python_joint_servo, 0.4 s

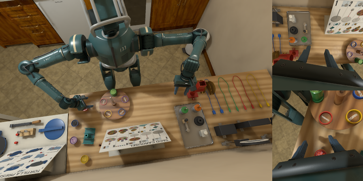R joints 96 75 -121 117 -69 63 -90, 309 -262 893, -24 42 -87, 87 49 0, 72. L joints 138 82 -114 116 -81 90 22, 406 369 1142, 33 -7 -94, -22 -98 0, 48. Torso joints 423. Base. Camera 660 87 1920, -36 3 -93, 12 99 -2
right.servo_j([1.674, 1.311, -2.119, 2.036, -1.197, 1.097, -1.569])
right.gripper.move(0.072)
left.servo_j([2.417, 1.430, -1.998, 2.029, -1.413, 1.574, 0.378])
left.gripper.move(0.048)
torso.move(0.423)
base.move(0.000, 0.000, 0.000)

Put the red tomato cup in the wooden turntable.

right.servo_j([1.663, 1.349, -2.098, 1.903, -1.229, 1.176, -1.702])
